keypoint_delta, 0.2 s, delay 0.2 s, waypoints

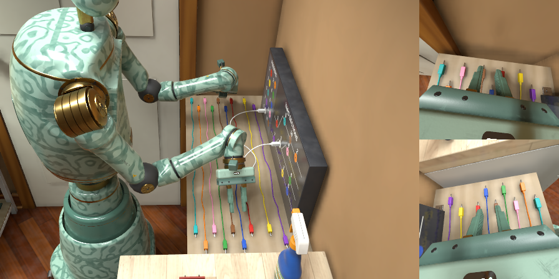R 126 954 782, 11 72 -68, -99 1 -15, 27. L 91 959 1409, -1 72 69, 100 4 -3, 27. Base. Camera 1026, 3 66 75, 100 -4 0

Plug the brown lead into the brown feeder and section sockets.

R497518482484501494483501503 L494515506490494509490497500 B500500500
